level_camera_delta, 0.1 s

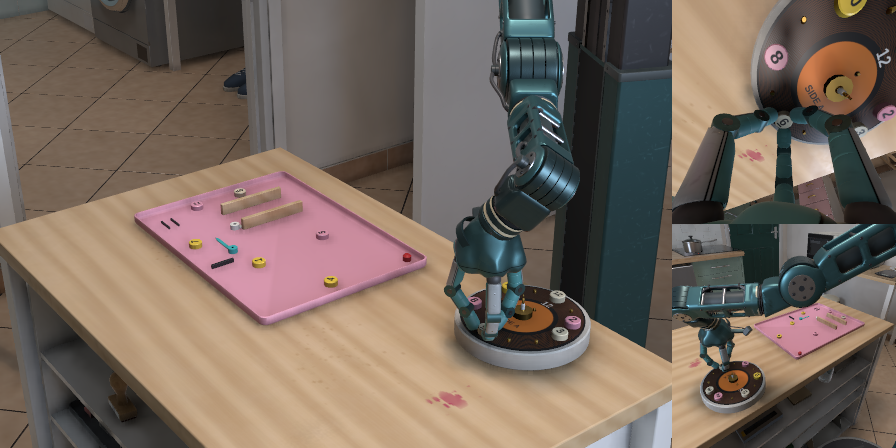R 192 815 1312, 0 100 0, 88 0 -48, 19, tips 0 -18 152, 15 9 152, -15 9 152. Base. Camera 860, -1 45 89, 100 2 0

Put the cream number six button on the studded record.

R500500500500500500503t500498500i501501500m499501500 B500500500
